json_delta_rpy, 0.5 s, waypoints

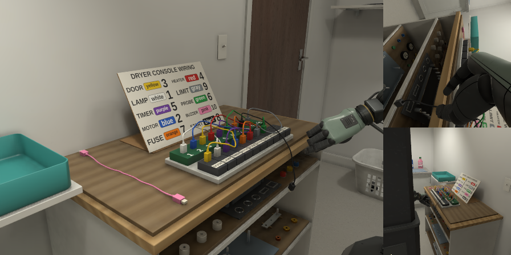R 452 -334 881, -12 -69 -72, 97 -25 8, 11, tips 19 35 149, 20 77 151, 8 53 89, -13 48 80. Base. Camera 1408 -30 1267, -72 -62 -32, -65 76 0

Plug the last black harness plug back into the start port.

{"arm": {"position": {"x": 0.5, "y": 3.7, "z": -58.1}, "rotation": {"roll": 2.0, "pitch": 4.3, "yaw": -3.3}, "thumb": {"thumb_x": -0.2, "thumb_y": -0.5, "thumb_z": 0.1}, "index": {"index_x": -0.3, "index_y": 0.3, "index_z": -0.2}, "middle": {"middle_x": -0.1, "middle_y": -0.4, "middle_z": -0.4}, "ring": {"ring_x": 0.0, "ring_y": 0.2, "ring_z": -0.1}}}
